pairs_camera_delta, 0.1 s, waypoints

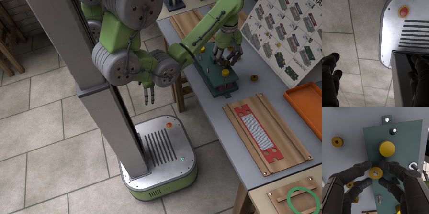R 262 -184 997, 16 60 78, -97 25 0, 13, tips 18 -15 147, 18 14 147, -18 13 146, -18 -15 146. L -86 -85 1454, -12 57 81, 30 80 -52, 126, tips 18 74 147, 18 -74 147, -18 -74 147, -18 74 147. Base. Camera 1601, -15 -60 -78

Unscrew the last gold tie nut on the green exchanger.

R: position x=+0 y=+0 z=+2 rotation rx=+6.5 ry=+25.5 rz=+33.6 grip=+1 index index_x=+0 index_y=-1 index_z=+0 middle middle_x=+0 middle_y=+1 middle_z=+0 ring ring_x=+0 ring_y=+0 ring_z=+0 | L: position x=+0 y=+0 z=+0 | base forward=-1 left=+0 turn_left=+0.0
